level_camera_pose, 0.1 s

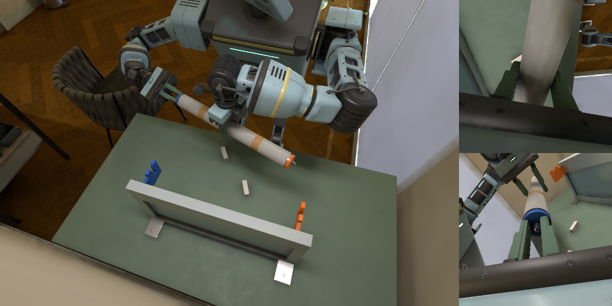R -201 619 613, 80 0 -60, -55 38 -74, 16. L -28 626 482, 1 100 0, 61 -1 79, 43. Base. Camera 883, -4 85 53, 100 5 0
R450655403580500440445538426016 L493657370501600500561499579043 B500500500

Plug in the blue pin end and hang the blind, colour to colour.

R450655403580501441445538426023 L493656371501600500561499579033
